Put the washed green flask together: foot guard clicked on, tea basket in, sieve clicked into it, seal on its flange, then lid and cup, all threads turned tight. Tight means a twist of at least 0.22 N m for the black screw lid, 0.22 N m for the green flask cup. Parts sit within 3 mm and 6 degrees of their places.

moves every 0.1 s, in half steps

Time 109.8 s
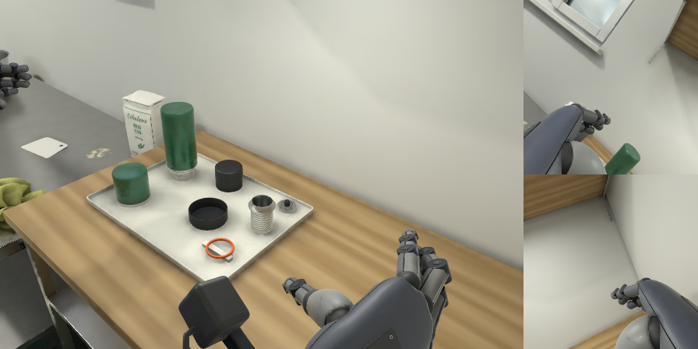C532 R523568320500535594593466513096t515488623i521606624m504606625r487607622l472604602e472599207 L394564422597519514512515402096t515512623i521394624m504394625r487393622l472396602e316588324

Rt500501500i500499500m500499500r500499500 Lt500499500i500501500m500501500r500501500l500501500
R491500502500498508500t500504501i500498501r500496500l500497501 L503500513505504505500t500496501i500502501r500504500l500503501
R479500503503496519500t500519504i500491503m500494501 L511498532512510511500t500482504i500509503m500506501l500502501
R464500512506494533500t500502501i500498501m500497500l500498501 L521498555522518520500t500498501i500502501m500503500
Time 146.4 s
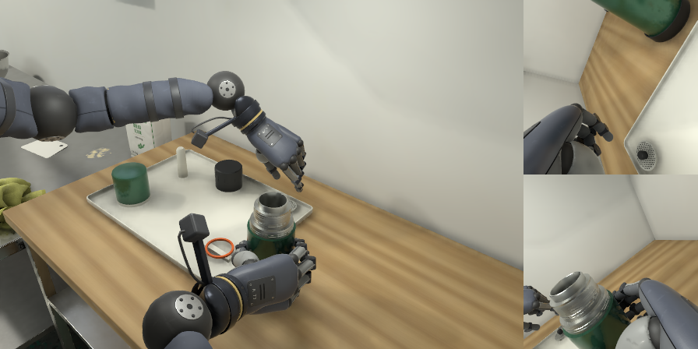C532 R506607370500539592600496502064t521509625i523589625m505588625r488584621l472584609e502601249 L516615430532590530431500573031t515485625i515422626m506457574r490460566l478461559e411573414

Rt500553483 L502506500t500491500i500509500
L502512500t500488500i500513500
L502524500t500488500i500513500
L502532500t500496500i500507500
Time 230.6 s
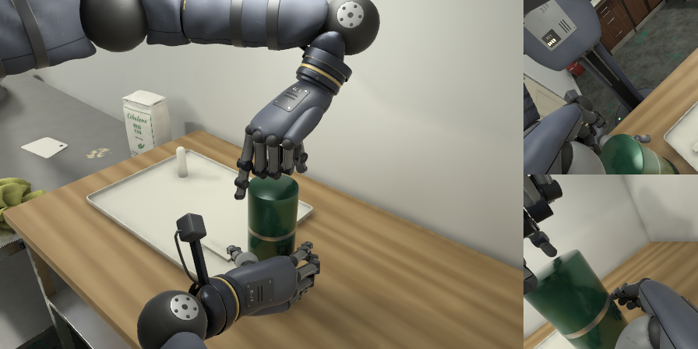C532 R506607368503539592600496498096t515489623i521604624m504605625r488605622l472603603e500603248 L506574372500600501578500563066t515509624i515398625m506457574r490460566l478460559e452527396

R481480444500528502500 L463436491e473464526
R471470435500536500500 L441448487e454466542
R464468437500536500500 L423464485
R463474449500530500500e453524513 L422478482498500500500
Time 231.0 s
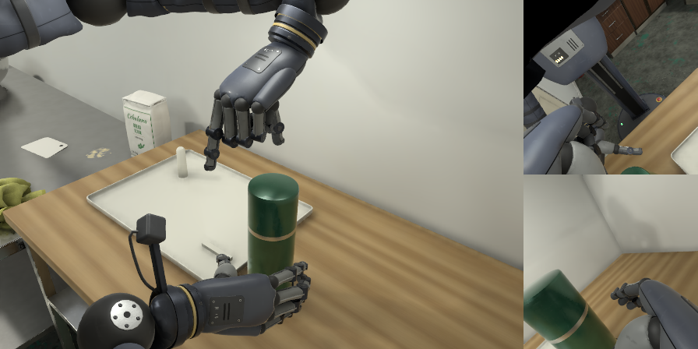C532 R502602355524540589597497475096t515490623i521604624m504605625r488605622l472603603e491609247 L495563369500600501578499562066t515509624i515398625m506457574r490460566l479461560e443521404

R470482465500522500500 L432488485
R481488479500514500500 L453494488
R492494492500508500500 L479500493
hold
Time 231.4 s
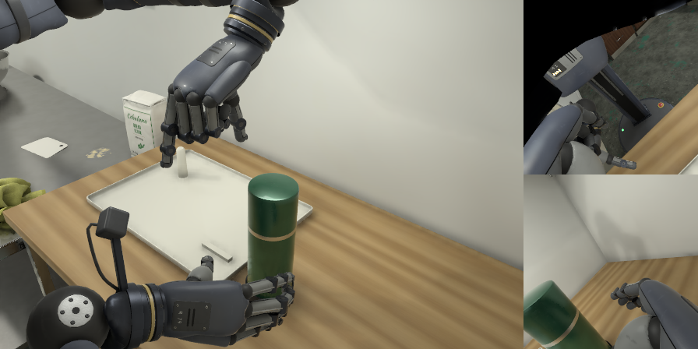C532 R498599349534540585593497464096t515490623i521604624m504605625r488605622l472603603e485611249 L484561367501600501578499563066t515509624i515398625m506457574r490460566l479461560e436520410

hold
R500500500 L500500500
hold
hold
R498500501 L498498500
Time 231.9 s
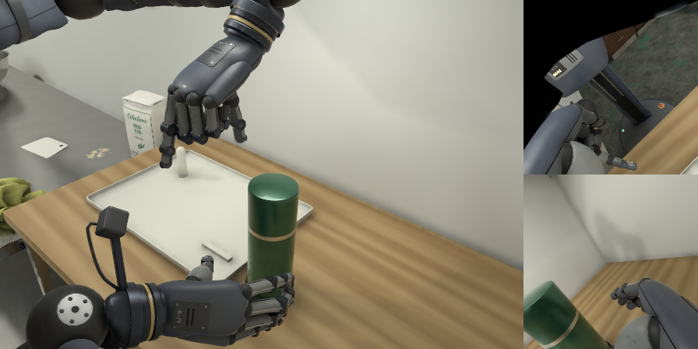C532 R498599349534540585593497464096t515490623i521604624m504605625r488605622l472603603e485612249 L484562367500600500578500563066t515509624i515398625m506457574r490460566l479461560e436521410

hold
hold
L500498500
hold
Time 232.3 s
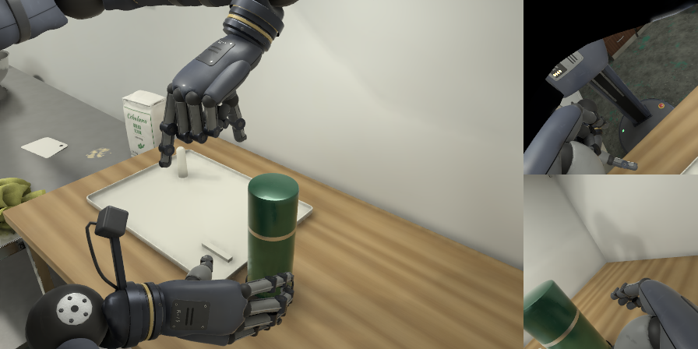C532 R497599350534540585593497464096t515490623i521604624m504605625r488605622l472603603e485612250 L484561367500600500578500563066t515509624i515398625m506457574r490460566l479461560e436521411

hold
hold
hold
hold
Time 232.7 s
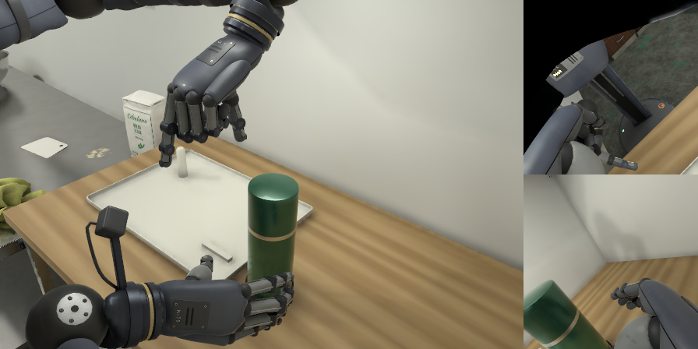C532 R497599350534540585593497464096t515490623i521604624m504605625r488605622l472603603e485612250 L484561367500600500578500563066t515509624i515398625m506457574r490460566l479461560e436520410

hold
hold
hold
hold
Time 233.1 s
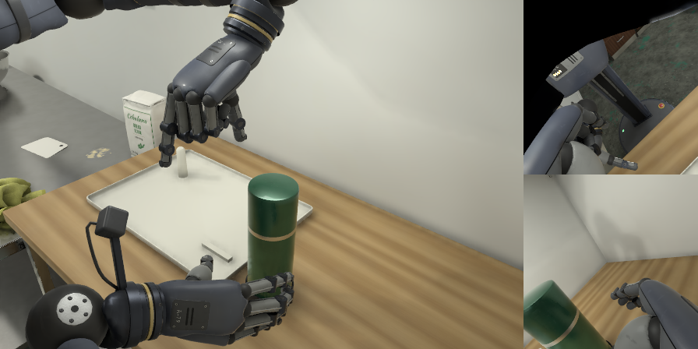C532 R497599350534540585593497464096t515490623i521604624m504605625r488605622l472603603e485612250 L484561367500600500578500563066t515509624i515398625m506457574r490460566l479461560e436520410

done
